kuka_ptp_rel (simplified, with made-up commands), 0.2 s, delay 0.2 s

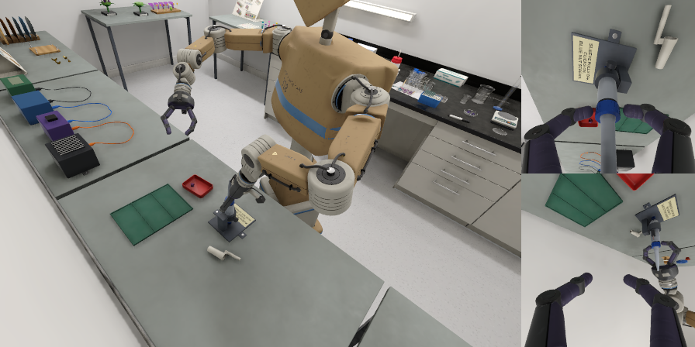R joints 83 37 -93 91 -26 13 -15, 503 -41 279, 26 83 -50, -95 30 0, 46, tips 0 -32 146, 0 31 146. L joints 76 46 -92 116 -62 -22 15, 382 197 127, 25 -27 -93, 74 67 0, 39, tips 0 28 130, 0 -28 131. Torso joints 583. Base. Camera 540 752 808, -31 -66 -68, -93 35 9

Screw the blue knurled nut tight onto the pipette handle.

R: PTP_REL {A1 0.08, A2 0.05, A3 0.04, A4 0.12, A5 -0.06, A6 -0.04, A7 0.08}
R: GRIP(45.8)
L: PTP_REL {A1 7.62, A2 -10.93, A3 -10.03, A4 -1.54, A5 -6.66, A6 0.31, A7 37.16}
